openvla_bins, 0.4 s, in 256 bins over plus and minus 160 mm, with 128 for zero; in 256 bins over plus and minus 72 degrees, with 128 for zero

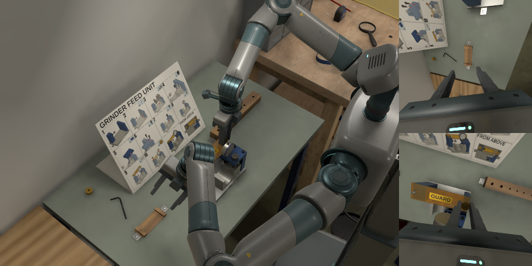R 91 23 1790, -4 65 76, 52 -63 57, 24. L -110 203 1537, -42 55 72, 79 61 1, 66. Camera 1487, 4 -65 -76

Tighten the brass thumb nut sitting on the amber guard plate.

128 128 128 128 128 128 1 128 128 128 128 128 128 131
